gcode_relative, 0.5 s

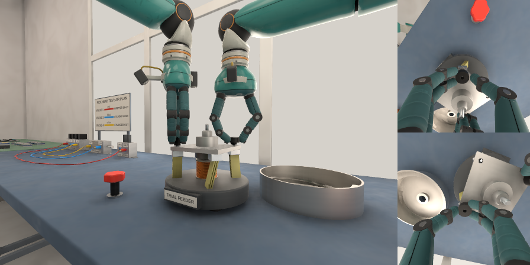R 585 -30 129, -1 0 -100, 12 99 0, 16, tips 0 -17 145, 12 16 146, -12 16 147. L 551 92 131, 0 0 -100, 97 26 0, 22, tips 0 20 145, 12 -19 146, -12 -19 146. Base. Camera 187 9 144, 99 10 -2, 10 -99 0

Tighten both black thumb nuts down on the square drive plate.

T1 G91 G1 X0.7 Y-0.7 Z1.7 A0.1 B0.0 C12.8 S23.2
T1 M100 (thumb) 0.0 -5.8 1.1
T1 M100 (index) 0.0 4.6 0.9
T1 M100 (middle) 0.0 5.8 1.1
T2 G91 G1 X-0.7 Y-0.3 Z-1.2 A-0.4 B0.1 C-12.7 S3.6
T2 M100 (thumb) 0.0 -5.9 -1.9
T2 M100 (index) 0.0 5.0 -1.8
T2 M100 (middle) 0.0 3.6 -0.9
